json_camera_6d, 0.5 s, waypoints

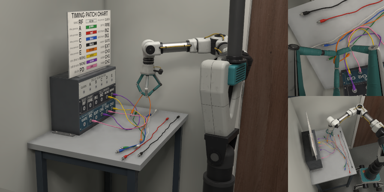R 18 22 2028, -3 97 26, -92 8 -39, 0, tips 0 -5 166, 7 5 169, -3 4 167. Base. Camera 656, 2 -97 -26
{"arm": {"position": [0.018, 0.022, 2.028], "rotation": [0.399, 0.246, -0.884, -0.917, 0.079, -0.392], "gripper": 0.000, "thumb": [0.000, -0.005, 0.166], "index": [0.007, 0.005, 0.169], "middle": [-0.003, 0.004, 0.167]}, "base": [0.000, 0.000, 0.000]}

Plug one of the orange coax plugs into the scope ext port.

{"arm": {"position": [0.015, 0.019, 2.045], "rotation": [0.023, 0.262, -0.965, -0.999, -0.022, -0.030], "gripper": 0.000, "thumb": [0.000, 0.003, 0.162], "index": [-0.004, -0.002, 0.161], "middle": [0.005, -0.003, 0.161]}, "base": [0.000, 0.000, 0.000]}
